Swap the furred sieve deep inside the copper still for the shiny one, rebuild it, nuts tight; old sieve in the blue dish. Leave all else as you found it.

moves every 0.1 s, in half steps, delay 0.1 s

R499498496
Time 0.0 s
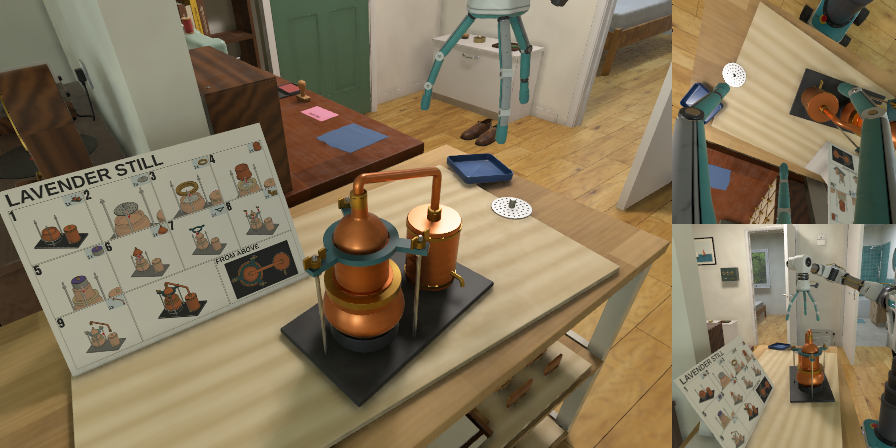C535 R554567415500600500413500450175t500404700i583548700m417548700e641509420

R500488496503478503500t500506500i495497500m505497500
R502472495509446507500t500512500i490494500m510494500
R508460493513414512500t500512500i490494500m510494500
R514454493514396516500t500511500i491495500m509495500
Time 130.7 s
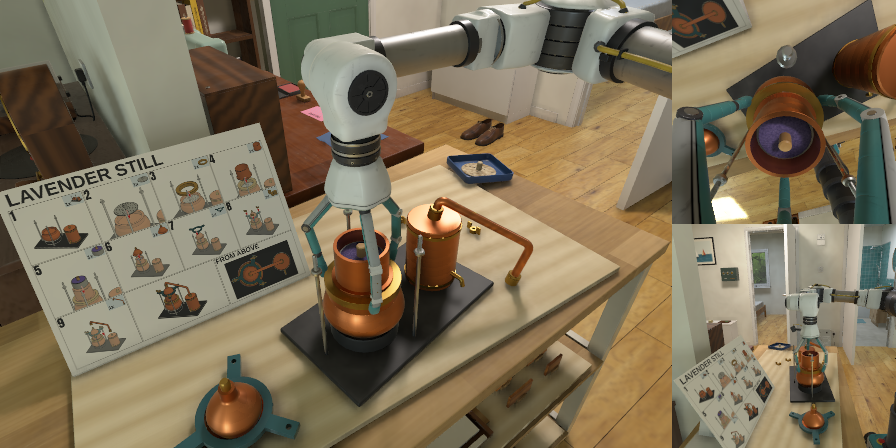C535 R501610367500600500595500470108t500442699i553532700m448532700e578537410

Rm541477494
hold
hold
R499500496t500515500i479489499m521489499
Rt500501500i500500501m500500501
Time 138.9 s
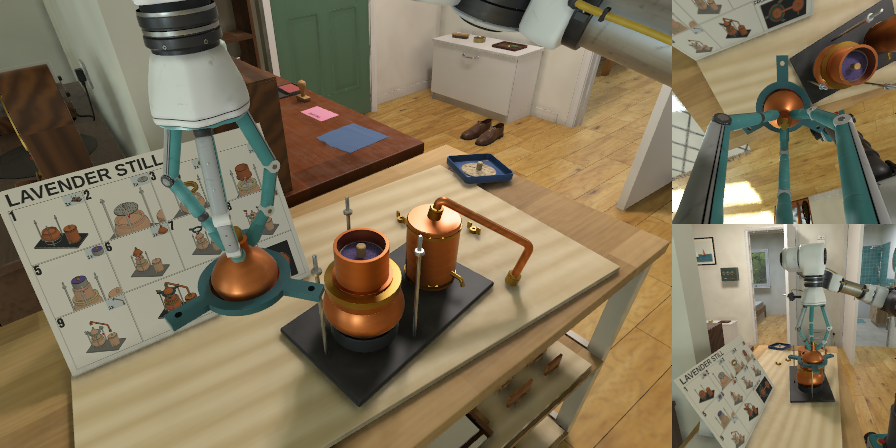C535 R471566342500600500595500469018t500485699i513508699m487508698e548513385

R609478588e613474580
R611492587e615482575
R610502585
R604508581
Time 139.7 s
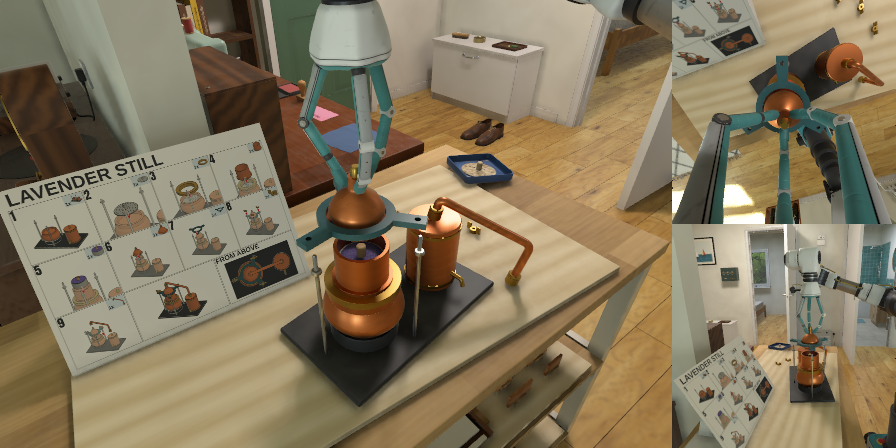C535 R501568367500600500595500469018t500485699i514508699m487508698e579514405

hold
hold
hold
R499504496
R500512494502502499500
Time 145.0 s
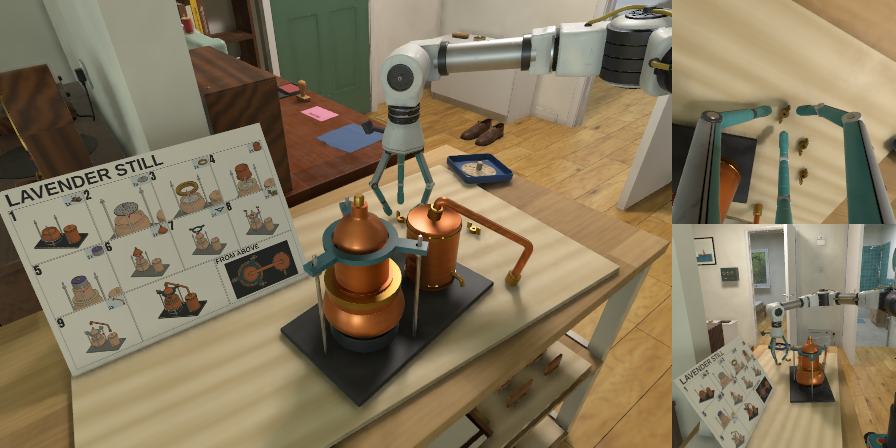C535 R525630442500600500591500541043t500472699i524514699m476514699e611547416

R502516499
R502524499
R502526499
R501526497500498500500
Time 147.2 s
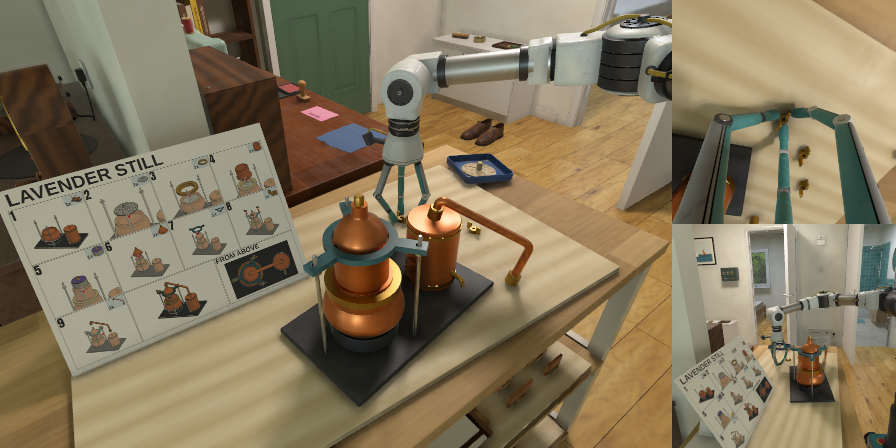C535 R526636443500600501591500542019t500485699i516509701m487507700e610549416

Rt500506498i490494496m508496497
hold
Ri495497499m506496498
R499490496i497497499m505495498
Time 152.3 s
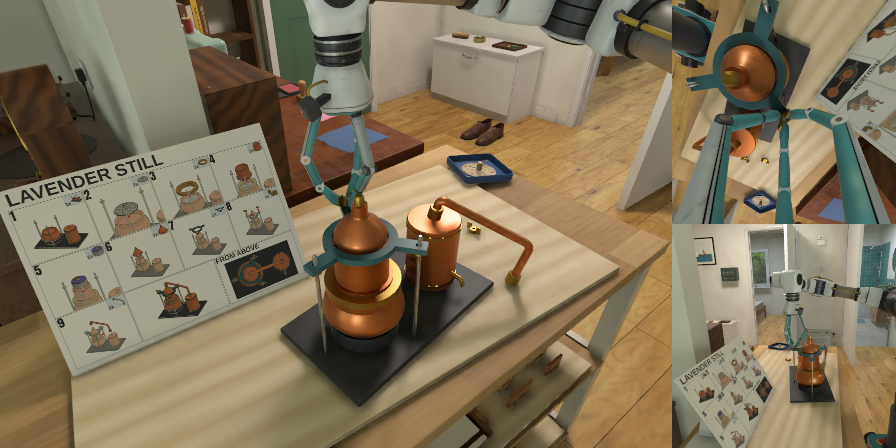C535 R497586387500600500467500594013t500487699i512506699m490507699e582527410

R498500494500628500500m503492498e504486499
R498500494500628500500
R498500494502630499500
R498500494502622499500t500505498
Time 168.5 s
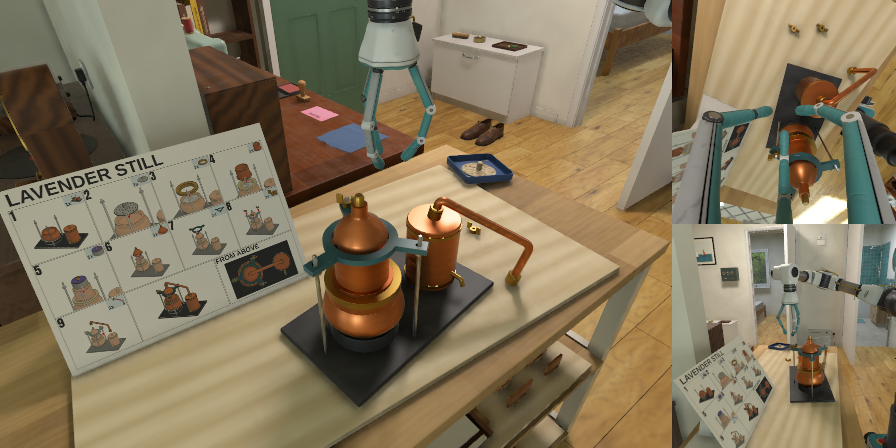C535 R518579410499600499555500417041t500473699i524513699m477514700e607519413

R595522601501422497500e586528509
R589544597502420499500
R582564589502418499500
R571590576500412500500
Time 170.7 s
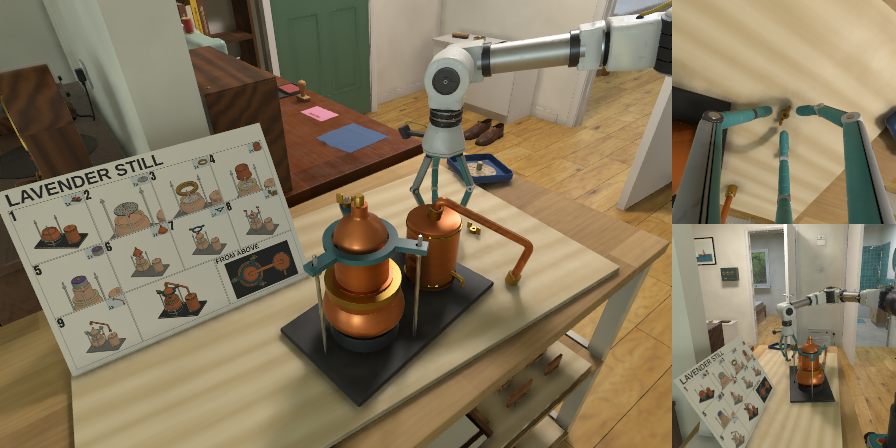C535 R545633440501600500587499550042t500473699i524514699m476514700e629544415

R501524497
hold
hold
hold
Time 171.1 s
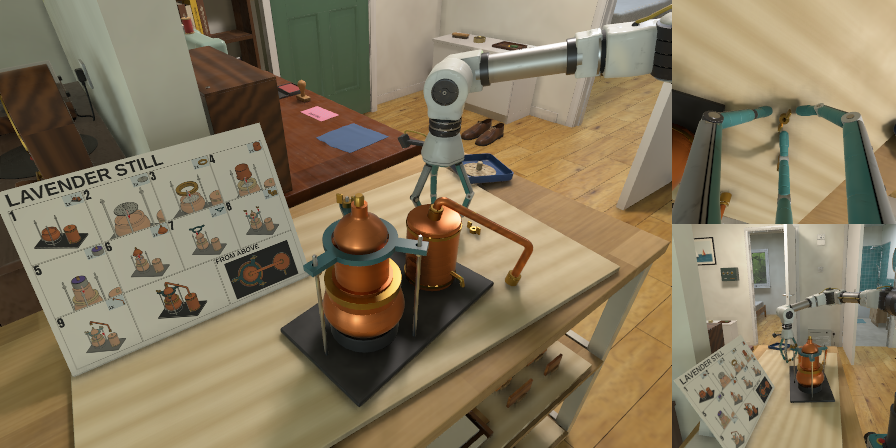C535 R545636440500600500586500551042t500473699i524514699m477514699e629545415

Rt500505500i496497500m505497500
Rt500511500i491495500m509494500
Rt500512500i490494500m510494500
Rt500511500i490494500m511493500
Rt500505500i496498500m512493499
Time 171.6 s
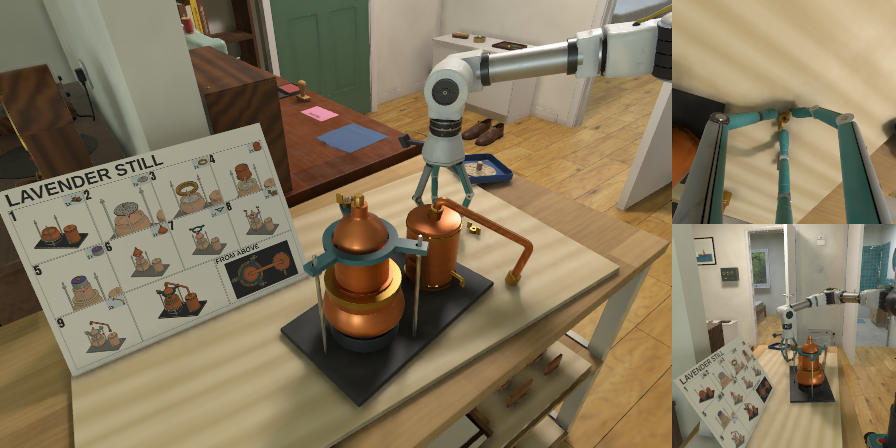C535 R545636440501600500586499551025t500485699i514508699m479513700e629545415

Rt500501500i496498500m512493499
Rt500503498i496497498m506496497
Rt500507498i493494497
Rt500507498i494493497
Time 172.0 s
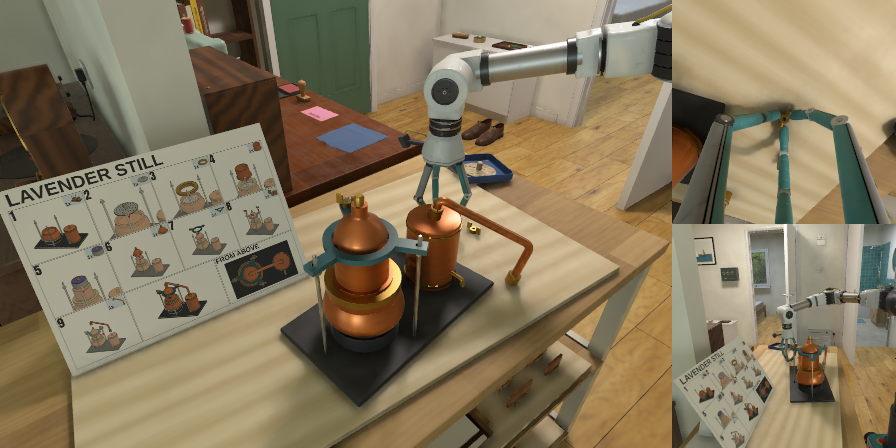C535 R545636440501600500586499551015t500488699i511508699m486508699e628546415

Rt500505499i496494499m503498499
R501490497t500505499i496493498m505497499
R499474498500498500500
R499444498500492500500i496493498m502498500
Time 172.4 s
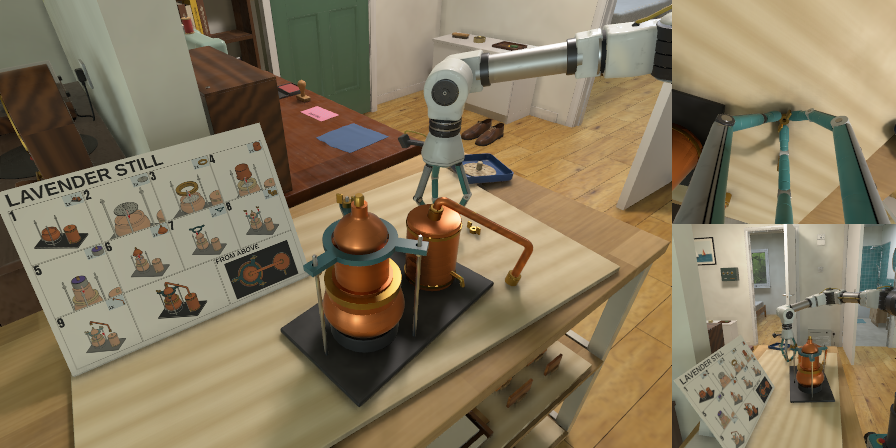C535 R545636440501600500586499551013t500488699i510507699m488508698e629545415

R499410496500482500500t500505499i497494499m498500501
R497384492500472500500
R494366489500464500500t500505498
R489358483500458500500m500498499e501452497
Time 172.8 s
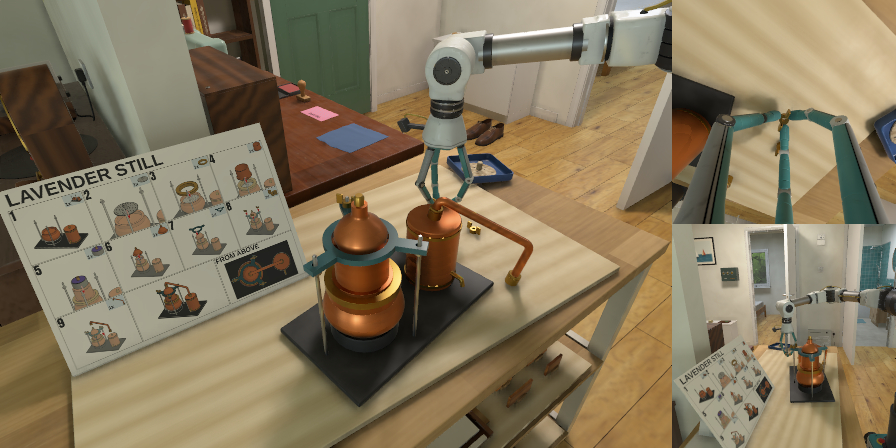C535 R545622440500600500580500560014t500488700i510507699m487508699e630540414

R485354478500456500500e495448498
R482354468500452500500i499496499e482444498
R475356462499450498500
R469362452499448498500
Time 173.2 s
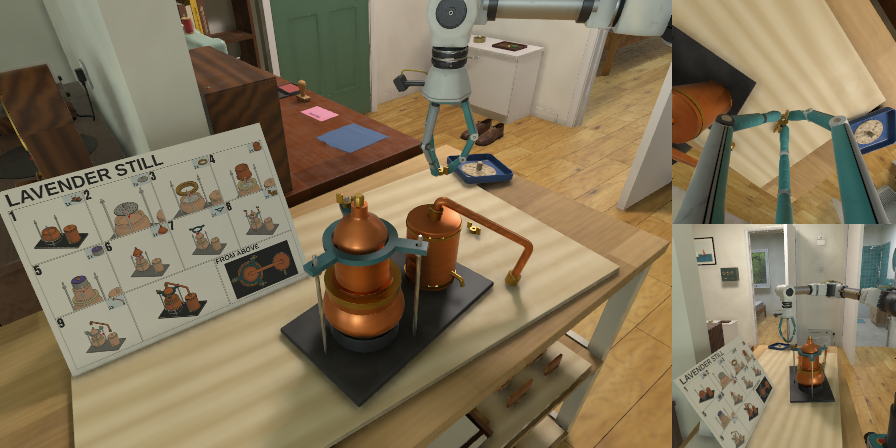C535 R542598436499600500562500578013t500488699i509506699m487509699e628531414

R463370441499446498500
R455380429500448500500
R446390418500450500500
R439404405500452500500
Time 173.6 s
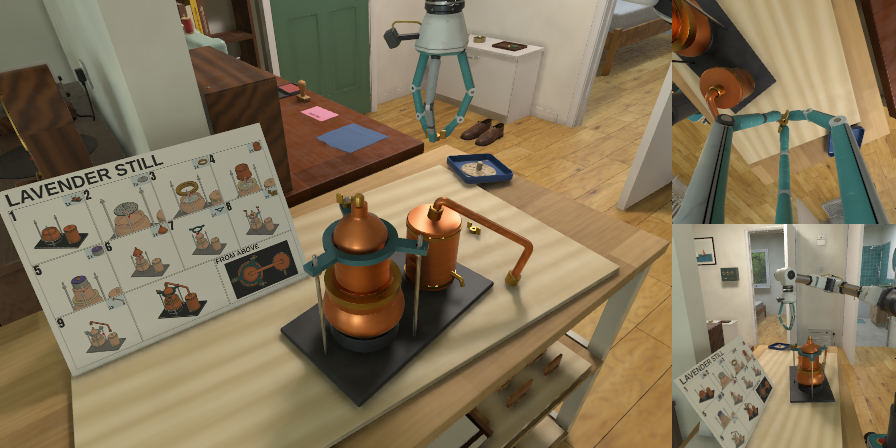C535 R536577427500600500536500593013t500488699i509506699m487509699e621523413

R431422395499454498500e429458492
R427440388499456498500i499497499m500496500e424460490
R422456382500456500500e423464488
R421470378500458500500
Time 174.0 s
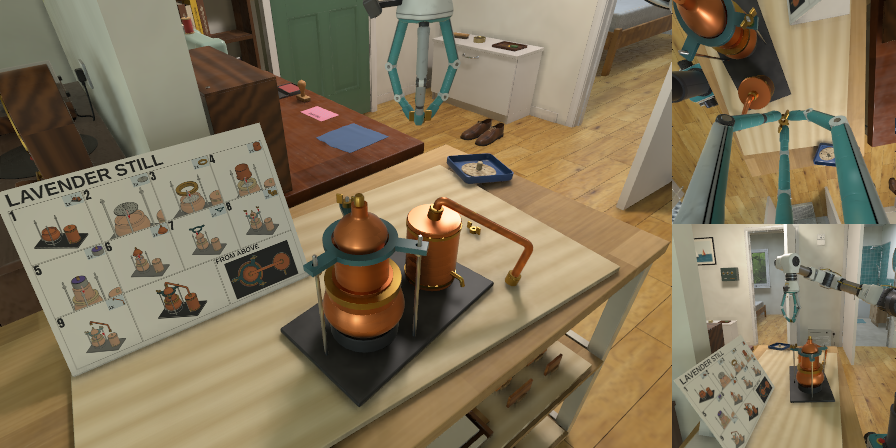C535 R525565410500600500510500600013t500488699i509506699m486508699e608515412

R420484376500460500500
R418496377498460501500
R418502377498460501500
R418508377498456501500
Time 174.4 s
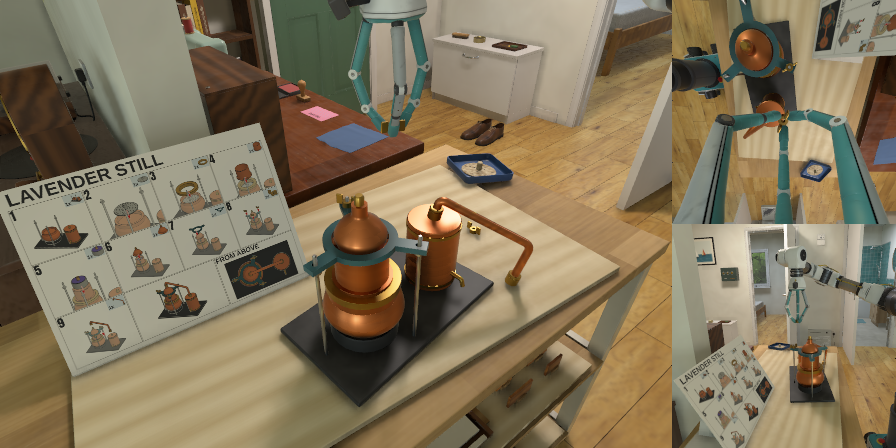C535 R511562390500600500486500599013t500488699i509506699m486508699e592512409

R420512376500452500500e406496471
R421520378500450500500i500496499m502498499
R422530380501450502500
R426546387499454503500
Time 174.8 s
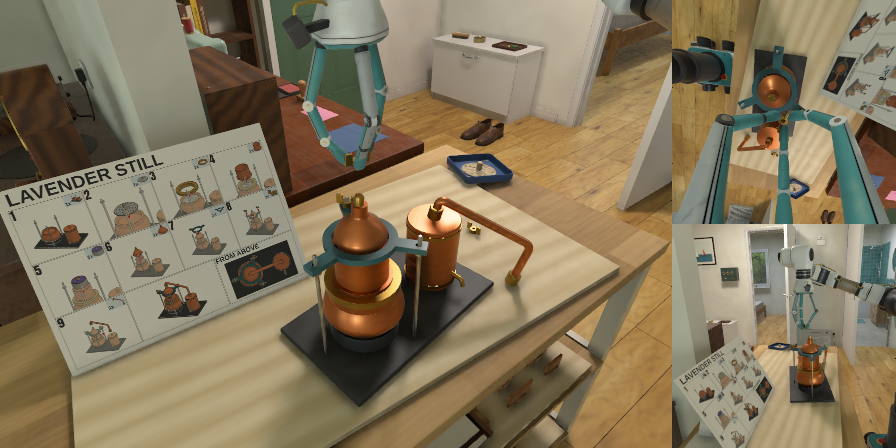C535 R498565370500600500460500592013t500488699i509506699m486508699e575512403

R435566398499458503500
R452576422498466501500
R471574451500476500500
R487556475500486500500
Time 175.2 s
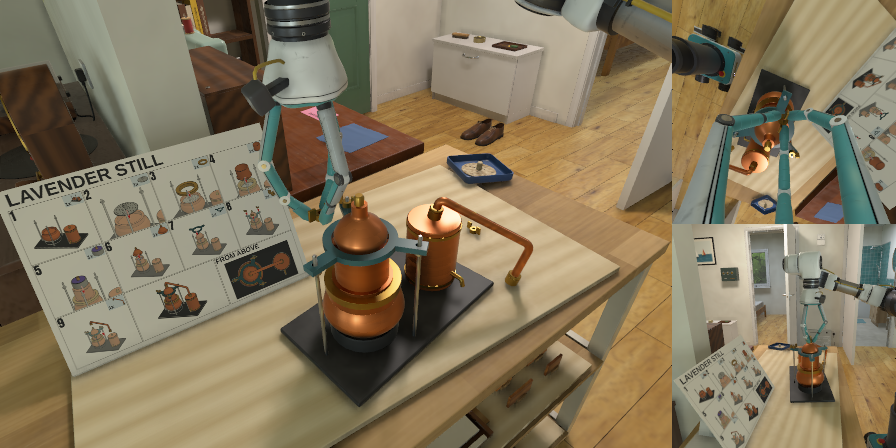C535 R487576354500600500440500580013t500488699i510506699m487508699e562517398

R497532491
hold
hold
hold
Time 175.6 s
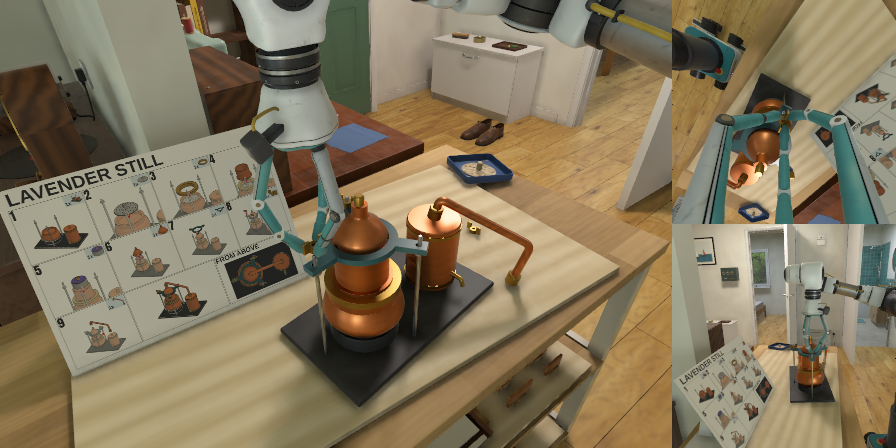C535 R486581353500600500436500577013t500488699i510506699m487508699e561520398

R499506496
R498514494
R498518494
R500516496
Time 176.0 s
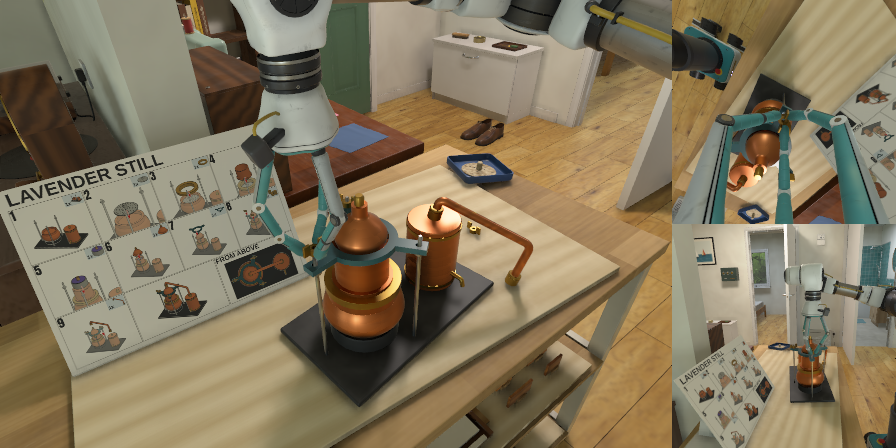C535 R486583352500600500436500577013t500488699i510506699m487508699e561521398

R501510497
hold
hold
hold
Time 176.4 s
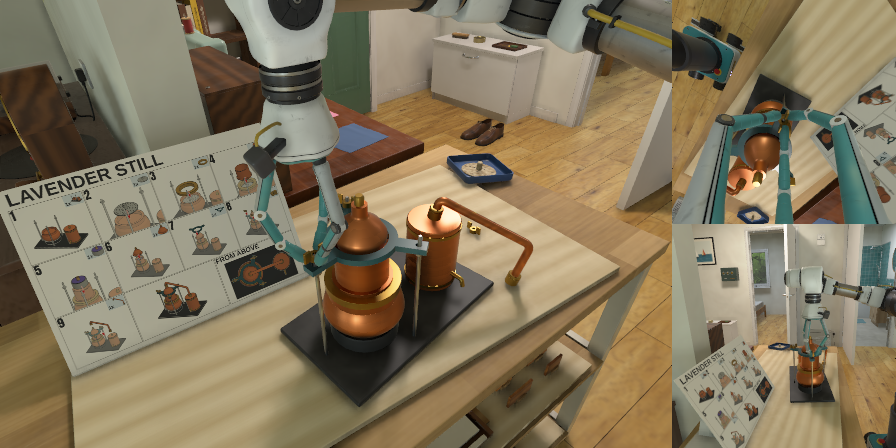C535 R486585352500600500436500577013t500488699i510506699m487508699e561521399

hold
R499502496
R499506496
R499508496
R501508497500506500500e505498502
R501504497500540500500
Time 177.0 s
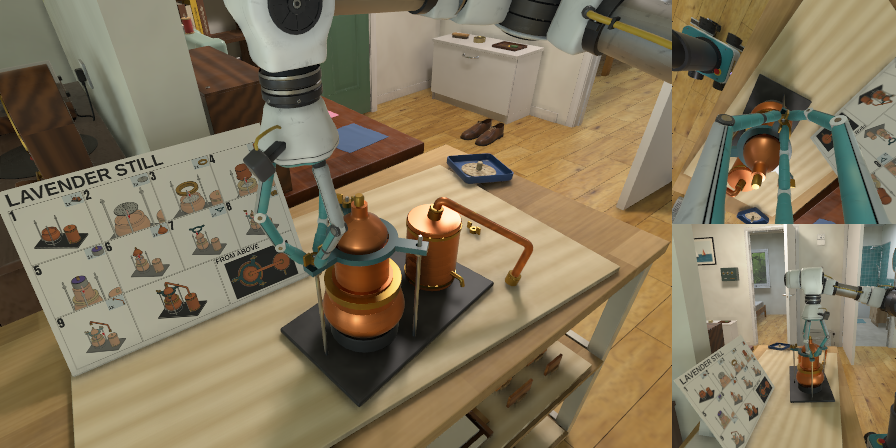C535 R486586352500600500436500577013t500488699i510506699m487508699e561522399

R501502497500580500500
R501502497500612500500
R502502499500624500500t500505498i498498499m500494499
R502500499500628500500i497499499m500493499
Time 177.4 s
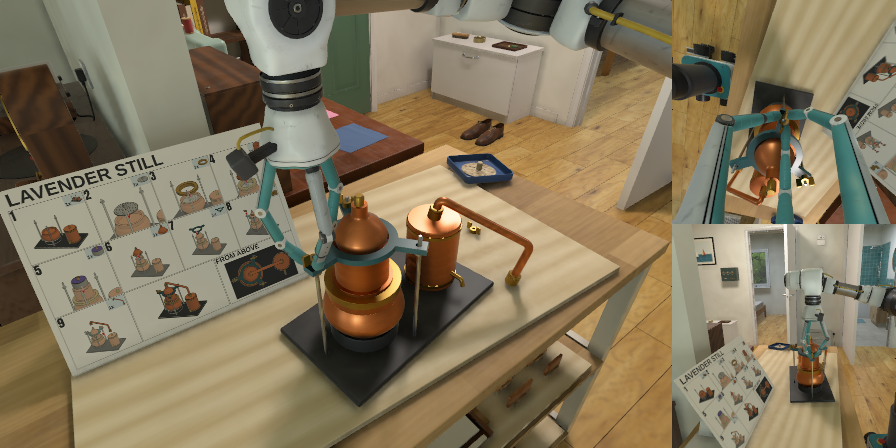C535 R486586353500600500484500599013t500489699i511505699m488510698e562519398

R502502499500630500500t500505499i496498499m500492499e508482499
R501502497500630500500
R503500497502622499500
R502502495500588500500m500494499
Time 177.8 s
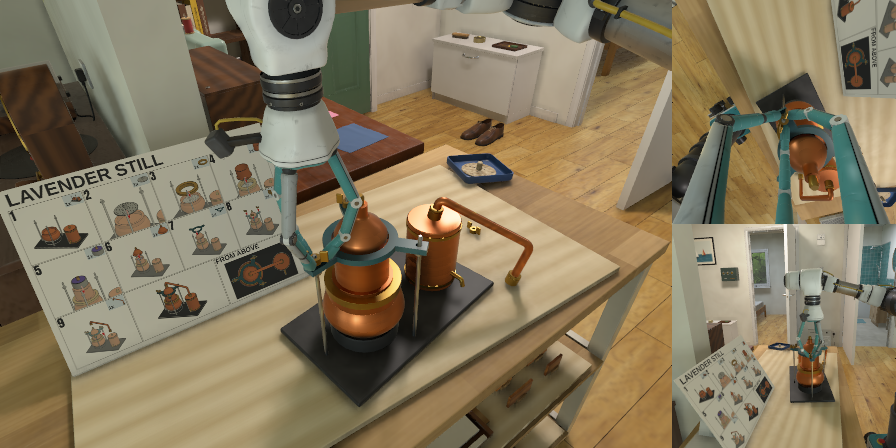C535 R486587353500600500555500584013t500488699i511505699m488508698e563516398

hold
hold
hold
R500500496502500499500t500506498i495499498
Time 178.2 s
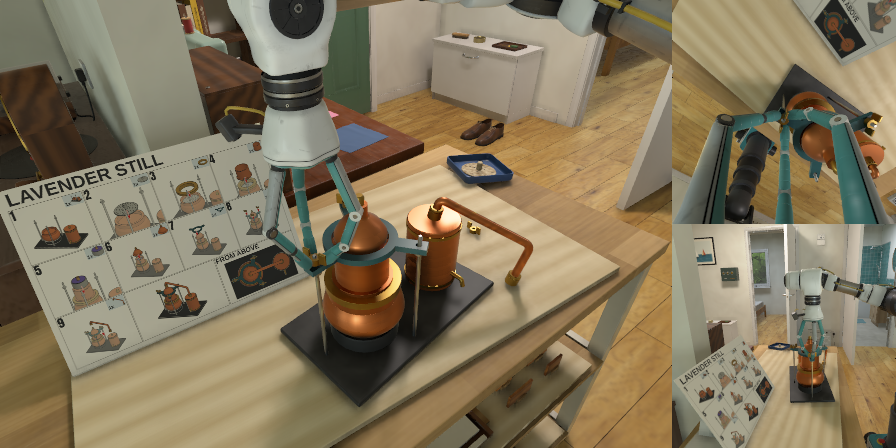C535 R486587353500600500571500570013t500488699i511505699m488508698e563515398

hold
hold
R502498495t500503500i498499500m500497500
R502494495t500499500i500499500m501500500
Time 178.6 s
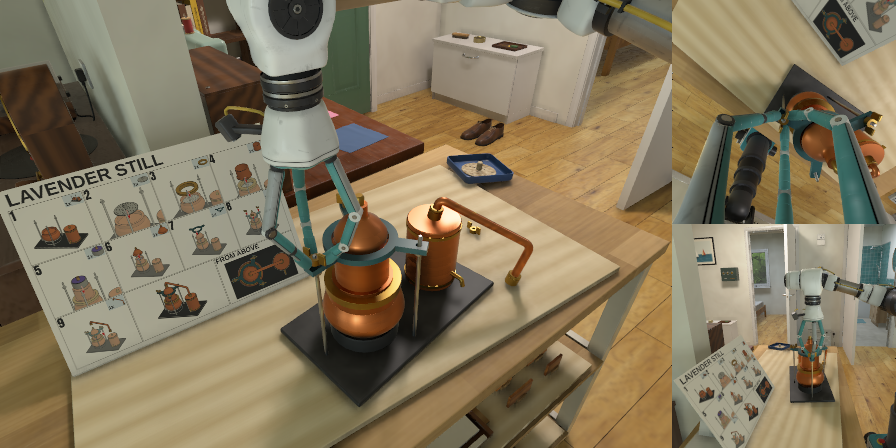C535 R486587353500600500571500570013t500488699i510506698m488508698e563515397

R502490495t500499500i501500500m499500500
R500488500t500498500i501501500m498501500
R494490524t500498500i502501500m497501500
R484494544t500498500i502501500m497501500
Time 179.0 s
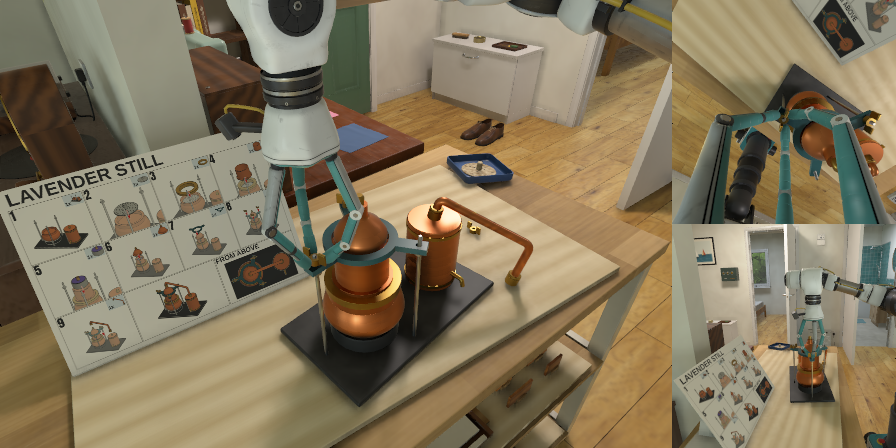C535 R486585353500600501571500570017t500486700i512506699m487510698e563514397

R477498525t500491500i508505500m492504501
R472500483t500488500i510506500m490505501
R476498441t500490499i508505500
R486498426t500496499i504503500m497500500
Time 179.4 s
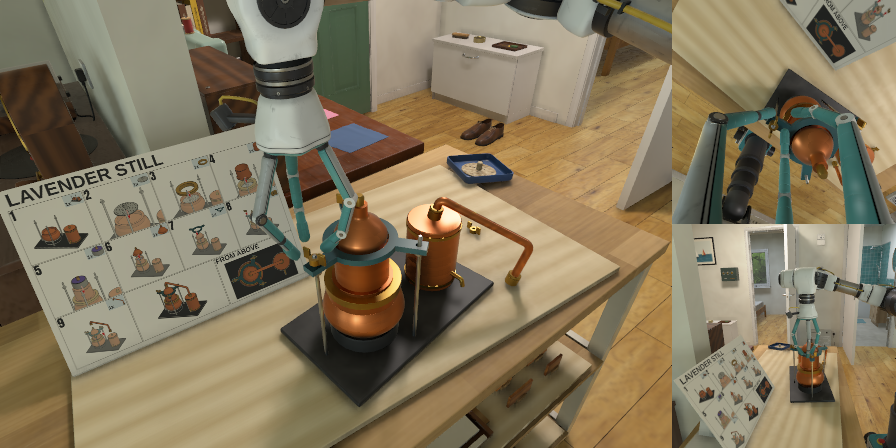C535 R482585356500600500571500571038t500474700i521512699m478514699e560515396

R516498445t500499500e495490493
R545498473t500501500m499493500e527492516
R566498501m500495500e554496536
R568498522t500501500m500499500e561500539
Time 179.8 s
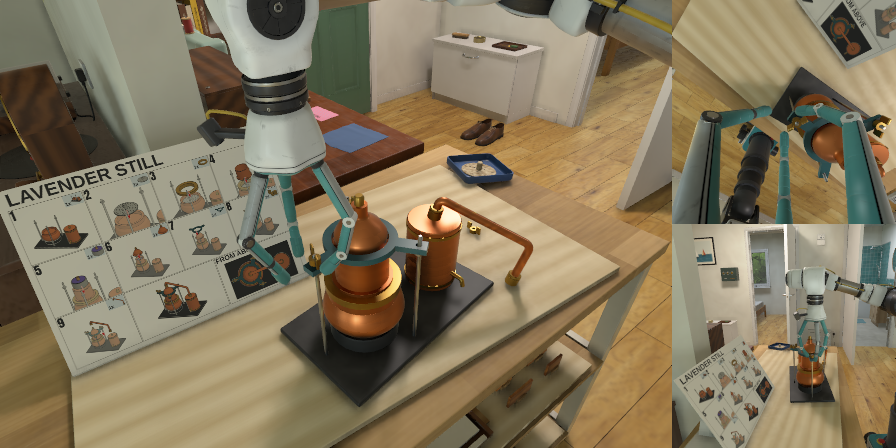C535 R485585348500600501571499571042t500472699i524513699m476513699e562513396

R537498537m500501500
R501498549i496505500
R464498552i496504500
R446500543i499501500
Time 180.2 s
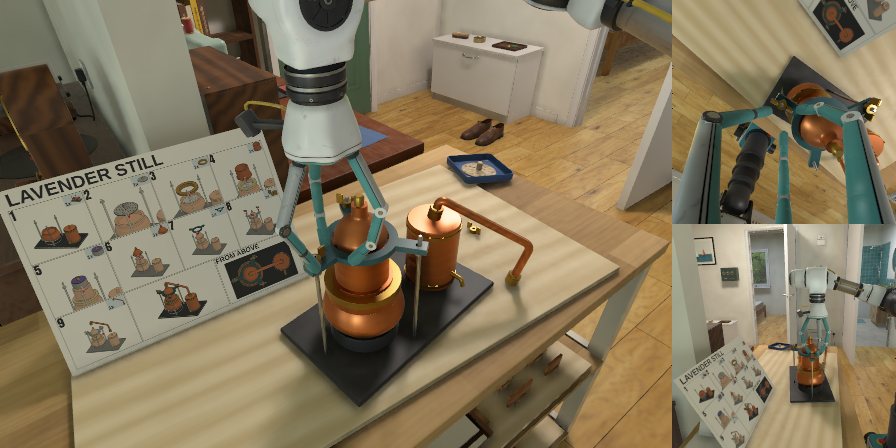C535 R490585355500600500571500571043t500472699i524513699m476514699e567514400

R447500511
R455500472
R470498436t500501500
R487498424
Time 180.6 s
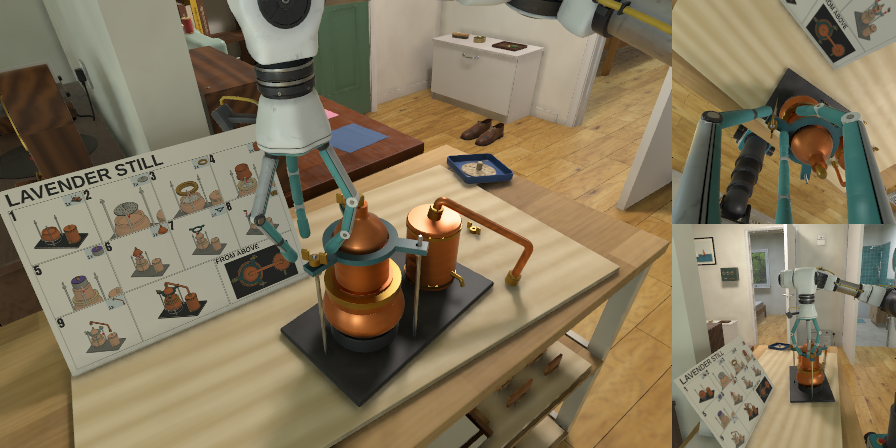C535 R482585356500600500571500571042t500473699i524514699m476514699e560515396

R516498445m499497500
R545498471m498494500
R566498501m500495500
R568498522m500499500
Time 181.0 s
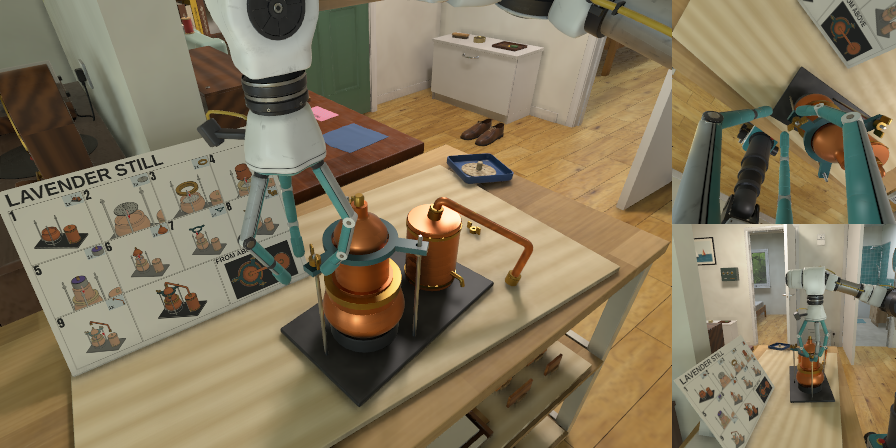C535 R485585348500600501571499571042t500473699i524514699m476514699e561514396

R538500539e545504530
R502500551i496505500e521506518
R466498553i495503500e497508499
R446500543i499501500
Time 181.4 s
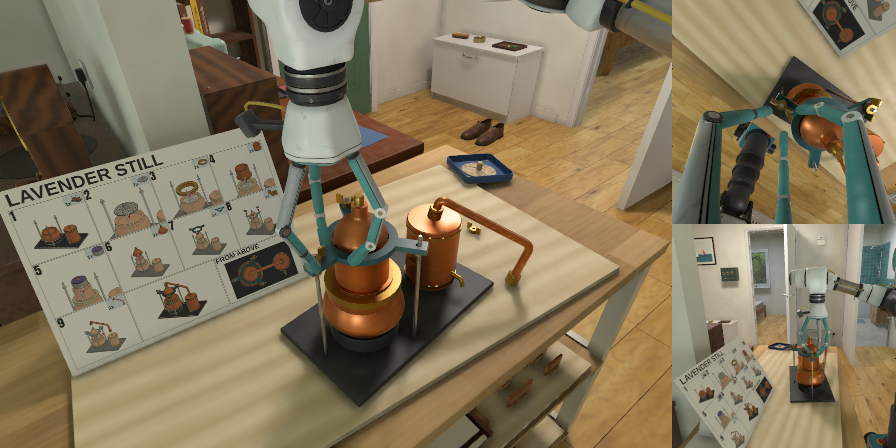C535 R491585355499600500571500571042t500473699i525513699m476513699e567514400

R444500510
R454502472i501499500
R470498436
R488496426
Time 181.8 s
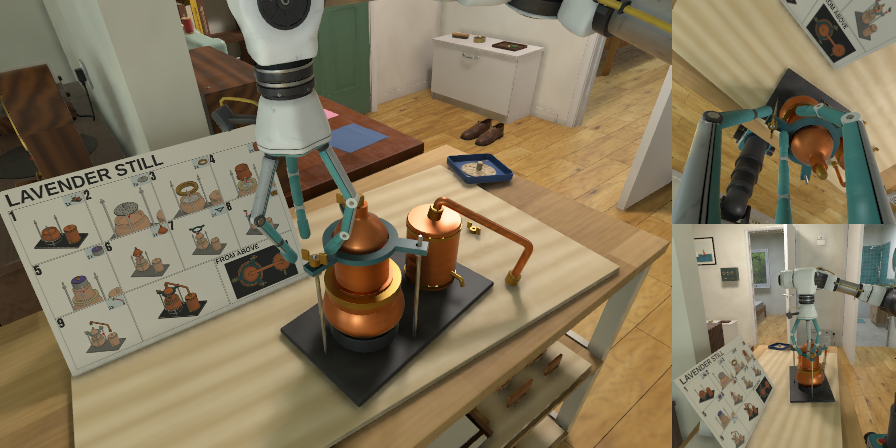C535 R482586356500600500571500571042t500473699i524514699m476514699e560515396

R516496445
R545498471m499494500
R566498501m500495500
R570498521m500499500
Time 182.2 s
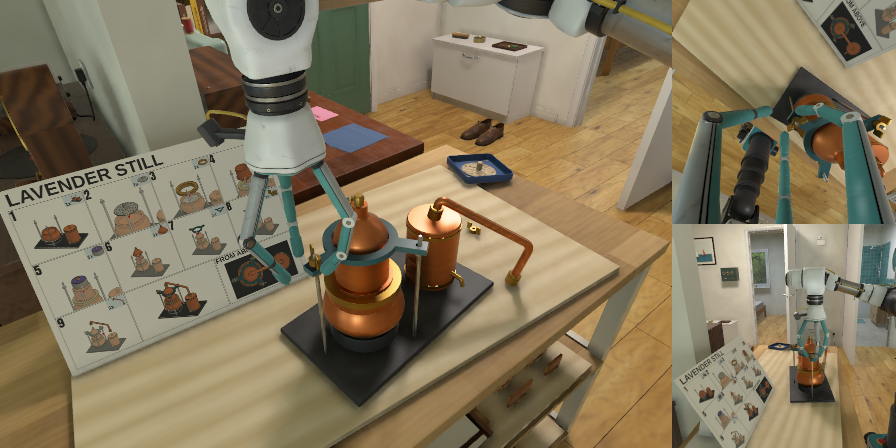C535 R485585348500600501571499571042t500473699i524513699m476514700e562514396

R537500537
R501500549i496505500
R464500552i495504500
R446500543i498501500e479508491
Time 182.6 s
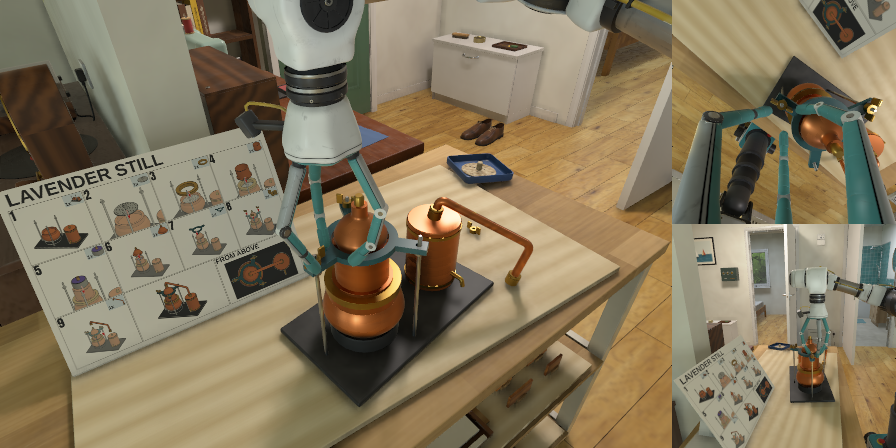C535 R491585354500600500571500571042t500473699i525513699m476513700e566515400

R447500511i499501500e467500480
R454500472i501499500
R470498436
R487496424
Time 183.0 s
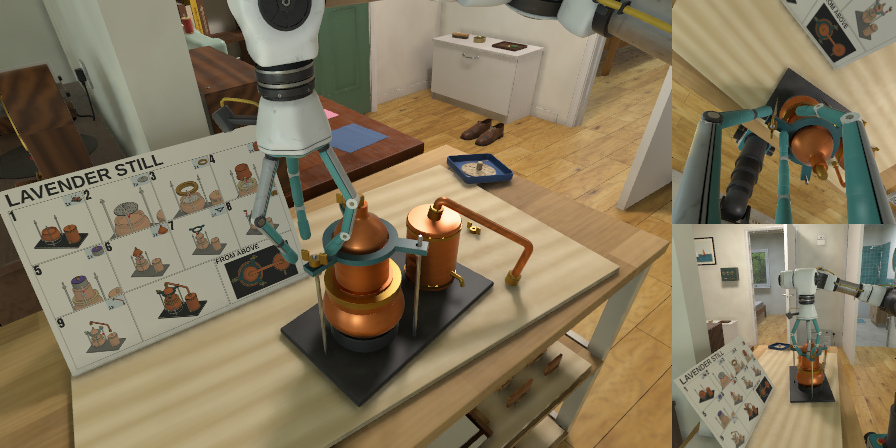C535 R482586356500600500571500571042t500473699i523514699m476514700e560515396

R516498445
R545498471m498494500
R566498501m500495499
R570498521m500499500
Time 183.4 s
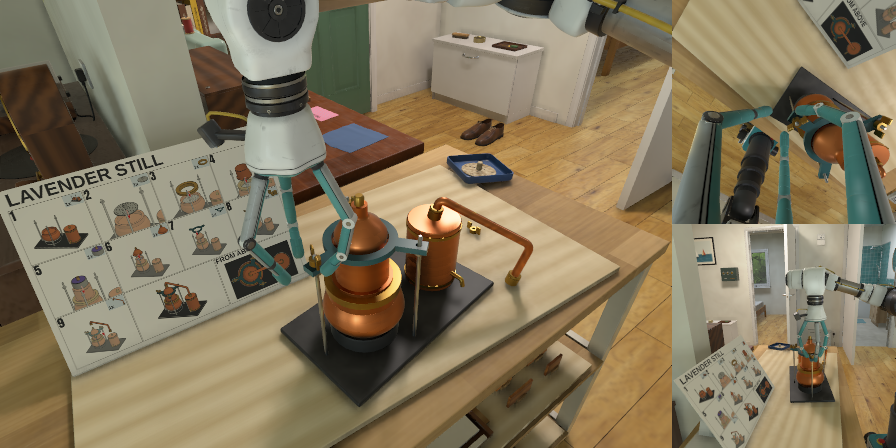C535 R485586348500600501571499571043t500473699i524513699m476514700e561514396

R538498539
R501498549i495505500
R464498552i495504500
R446500543i498501500
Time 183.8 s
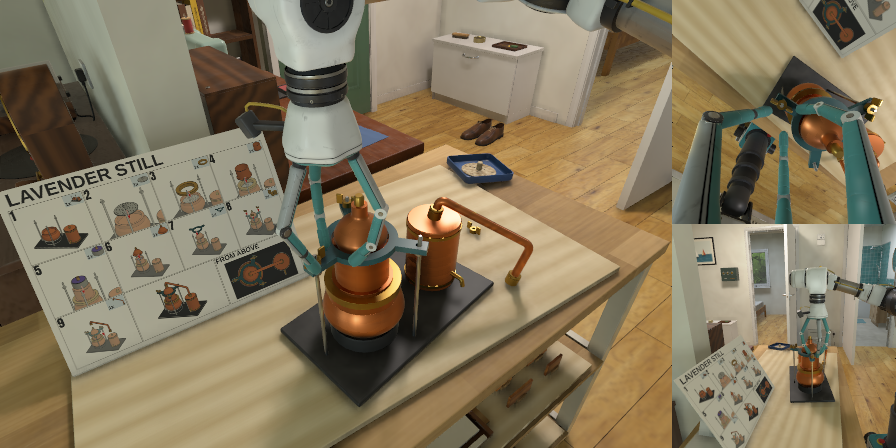C535 R491585355499600500571500571043t500473699i525513700m476513700e567515400

R447500511i500501500
R454500472
R470498436e457492469
R482498423e461490470
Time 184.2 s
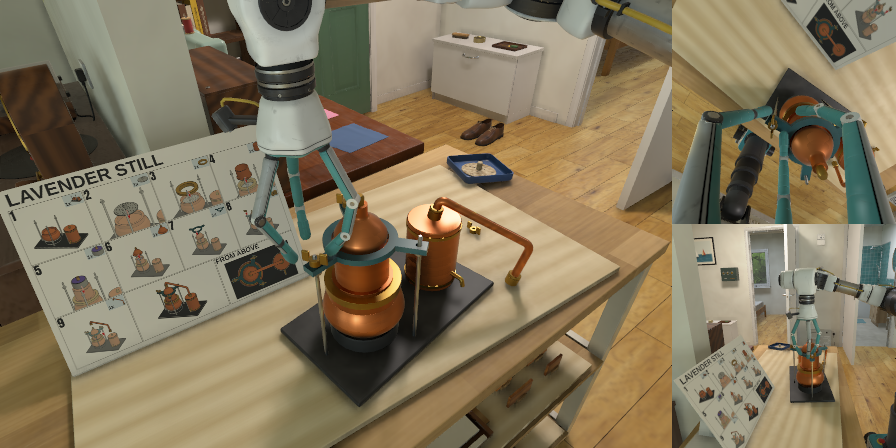C535 R482586356500600500571500571043t500473699i524514700m476514700e560516396

R491498441e476490481
Rm499494500
Rm500494499
Rm500499500
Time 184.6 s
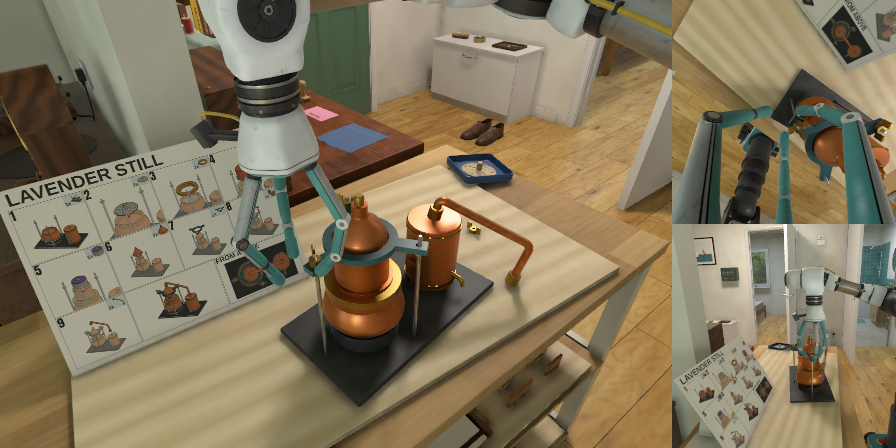C535 R481586347500600501571499571042t500473699i524514700m476514700e557514393

hold
Rm500501500
R515498499
R537498501
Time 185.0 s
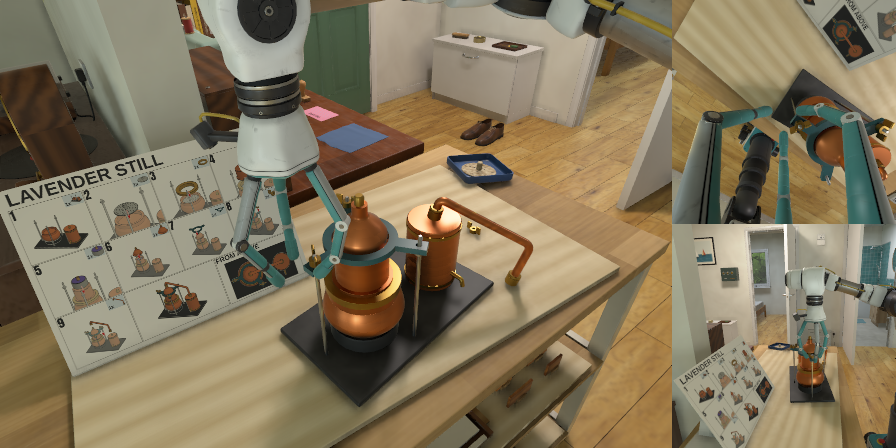C535 R481586347500600501571500571042t500473699i524514700m476513700e557514393

R560498508
R572498516
R553498529
R518500544i496504500
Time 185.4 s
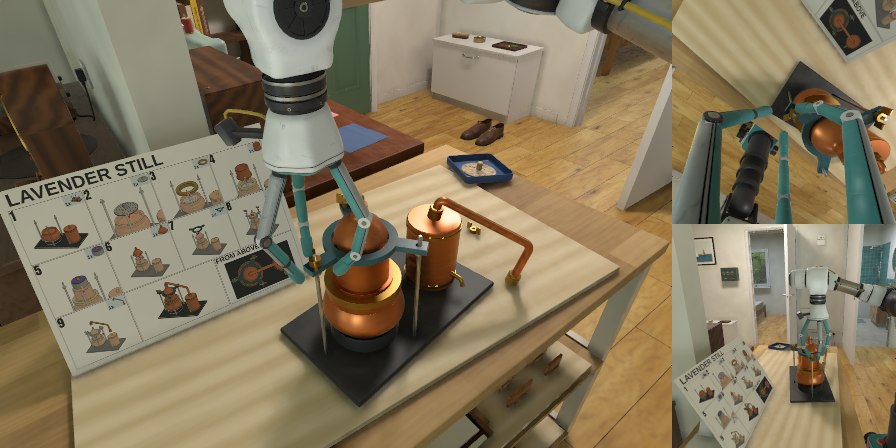C535 R489586349499600501571500571044t500473699i529508700m476513700e566514399

R480498550i494504500
R450500550
R444500527i499501500
R448502492
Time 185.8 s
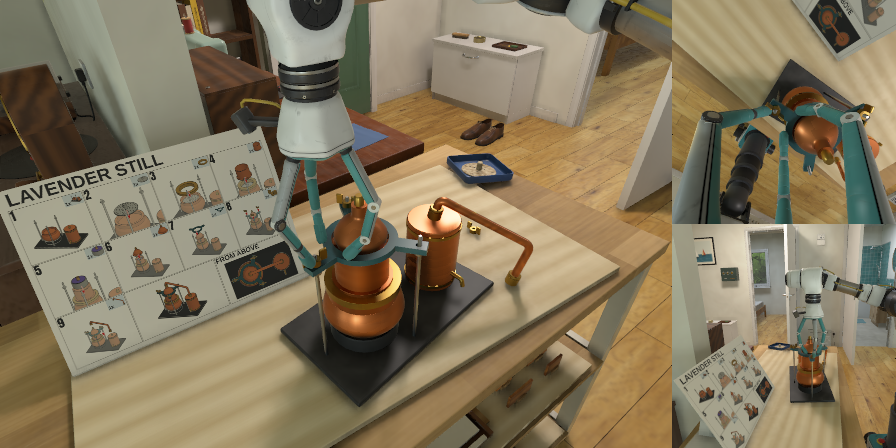C535 R486586358500600500571500571043t500471700i523514700m476513700e565516399

R464500454i501500500
R477496425
R501496434
R531498457m498494500
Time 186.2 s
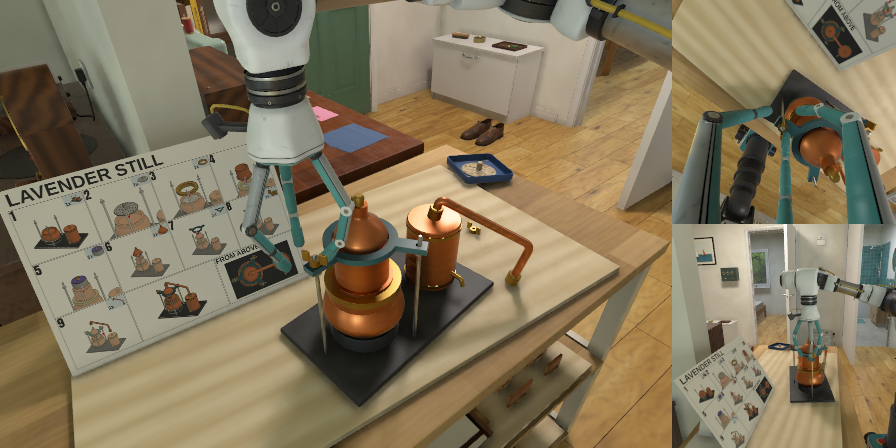C535 R481586352500600501571499571044t500473699i524514700m478520700e558515394

R556498486m499493500e541492523
R573498512
R556498530m501500500
R521500546i495504500m500501500
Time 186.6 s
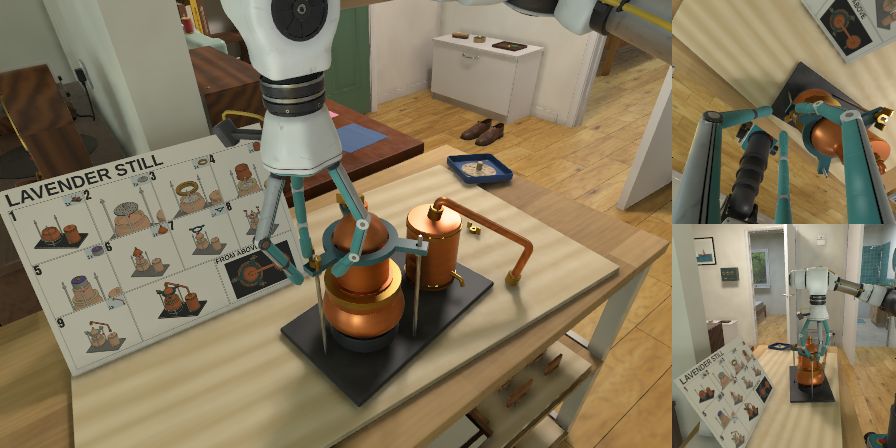C535 R491586350499600501571500571044t500473699i529510700m476513700e565514399

R481500552i494504499m500501500
R451500552i498501499
R444500527
R449500493
